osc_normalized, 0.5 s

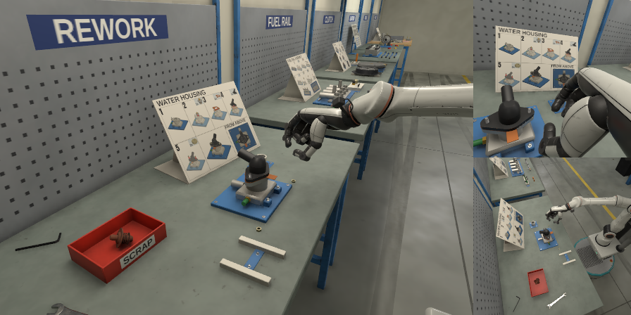R 607 -218 1024, 45 24 -86, 74 -63 21, 14, tips 24 41 155, 24 90 157, 9 62 105, -14 57 94, -30 56 84. Base. Camera 349 588 1396, 44 -79 -43, -88 -48 0

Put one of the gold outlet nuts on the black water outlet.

[-0.017, -0.164, -0.046, -0.244, 0.175, 0.506, 0.83, 0.007, -0.003, -0.003, 0.002, 0.003, -0.005, 0.000, 0.000, 0.000, 0.000, 0.000, 0.000, 0.000, 0.000, 0.000, 0.000, 0.000, 0.000]
